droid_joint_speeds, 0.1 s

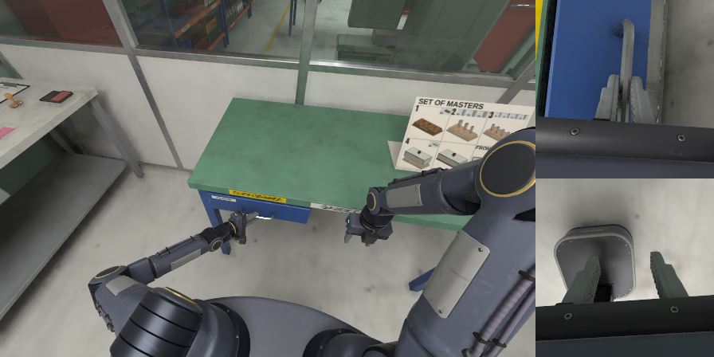R joints -17 34 -22 118 -16 30 12, 396 -212 918, 1 0 -100, 0 -100 0, 54. L joints 76 108 54 92 -123 -2 -84, 533 154 728, 74 -57 -35, -42 1 -91, 12. Torso joints 576. Base. Head 10 50. Camera 48 14 1585, 63 11 -77, 17 -98 0

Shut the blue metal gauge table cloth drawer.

[0.00, 0.00, 0.00, 0.00, 0.00, 0.00, 0.00, 0.51, -0.06, -0.01, 0.01, -0.05, 0.02, -0.01, 0.02, 1.00, 0.000, 0.000, 0.000, 0.00, 0.00, 0.00]
